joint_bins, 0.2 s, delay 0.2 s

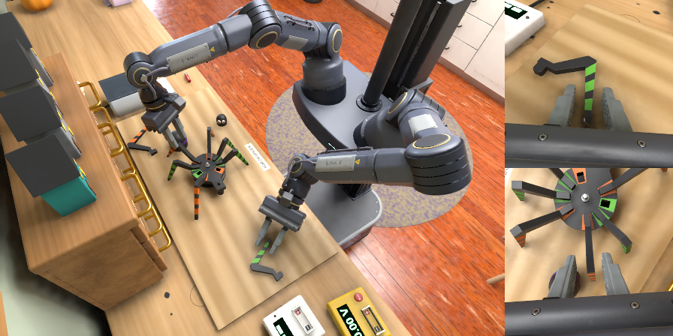R joints -22 65 -49 40 -144 -93 -127, 637 -116 128, -13 22 -97, 86 52 0, 30. L joints 25 51 35 117 -136 68 -54, 572 252 27, 74 35 -58, 43 -90 0, 32. Torso joints 513. Base. Camera 769 497 821, -31 -49 -82, -85 53 0

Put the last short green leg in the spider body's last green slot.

128 128 128 128 128 128 128 70 128 128 128 128 128 128 128 0 128 128 128 128
